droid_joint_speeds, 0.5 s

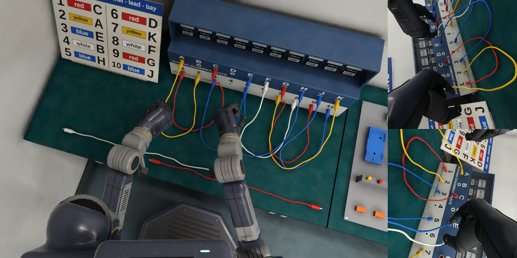R joints -31 11 -4 110 -25 -61 -42, 512 -32 149, 71 -42 -56, 52 85 3, 13, tips 15 27 125, 15 66 126, 6 43 73, -10 41 65, -22 39 60. L joints -14 -12 17 128 17 -52 -78, 460 218 142, 71 43 -56, -55 84 -4, 13, tips 15 -27 124, 15 -67 125, 6 -44 74, -10 -40 66, -22 -39 60. Torso joints 583. Base. Camera 149 -10 1148, 27 9 -96, 29 -96 -1

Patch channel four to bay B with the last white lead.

[-0.41, 0.04, -0.23, -0.18, -0.94, -0.71, 1.03, 0.86, 0.000, 0.000, 0.000, 0.000, 0.000, 0.000, 0.000, 0.000, 0.000, 0.000, -0.002, 0.001, 0.000, 0.000, 0.000, 0.30, -0.32, -0.04, 0.11, -0.53, 0.22, 0.59, 0.86, 0.000, 0.000, 0.000, 0.000, 0.000, 0.000, 0.000, 0.000, 0.000, 0.000, 0.000, 0.000, 0.000, 0.000, 0.000, 0.000, 0.000, 0.000, 0.000]
